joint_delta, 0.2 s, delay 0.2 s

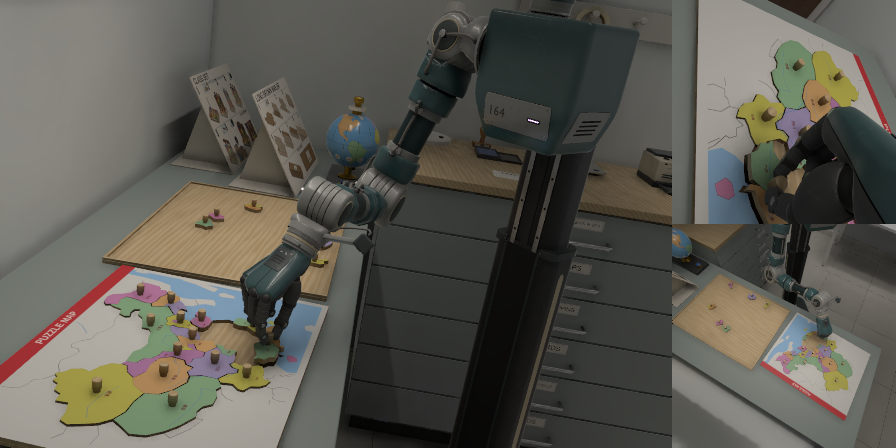R joints 12 12 -28 100 3 -71 22, 526 -44 46, 0 -1 -100, 99 16 0, 2, tips 15 34 124, 16 58 125, 7 44 65, -10 42 58, -21 41 53. Torso joints 778. Base. Camera 1080 677 564, -63 -70 -33, -76 63 14

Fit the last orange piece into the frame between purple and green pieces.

R492500497494483519507498t501506498i500494498m500500500r500500500l501499501 B500500500
